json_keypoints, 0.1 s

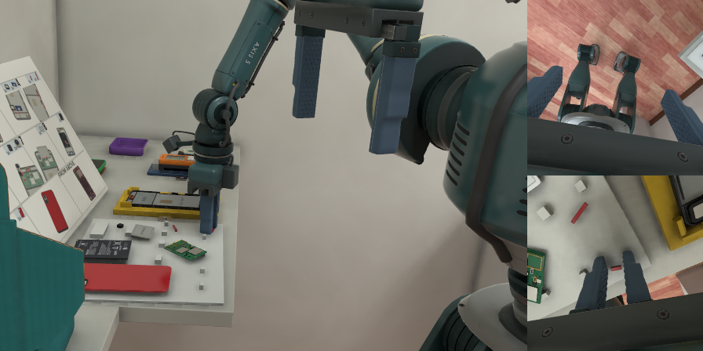R 274 -465 18, 0 0 -100, -64 -77 0, 19. L 353 8 322, 0 0 -100, 0 -100 0, 110. Camera 626 395 421, -44 -84 -31, -89 44 8
{"right": {"points": [273.8, -464.3, 137.9, 286.3, -449.7, 17.9, 261.5, -479.4, 17.9]}, "left": {"points": [352.6, 7.6, 442.2, 352.6, -57.5, 322.3, 352.5, 72.5, 322.2]}}

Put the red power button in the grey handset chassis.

{"right": {"points": [273.9, -464.3, 138.0, 283.4, -453.4, 18.0, 264.5, -475.8, 18.0]}, "left": {"points": [352.6, 7.5, 442.2, 352.6, -57.6, 322.3, 352.5, 72.4, 322.1]}}
